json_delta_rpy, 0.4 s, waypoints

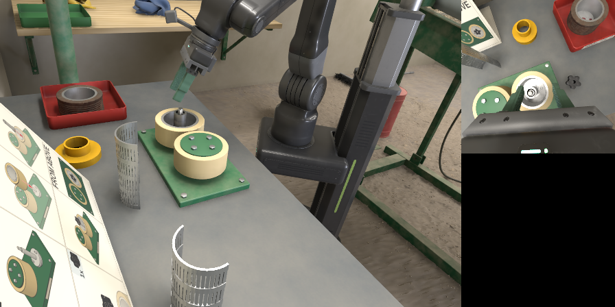R 392 314 149, 39 19 -90, 35 -93 -4, 58. Camera 205 1061 494, 4 -83 -56, -99 -13 11

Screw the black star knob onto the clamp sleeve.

{"arm": {"position": {"x": 40.4, "y": -63.9, "z": -12.7}, "rotation": {"roll": -1.6, "pitch": 15.0, "yaw": -23.9}, "grip": 0.62}}
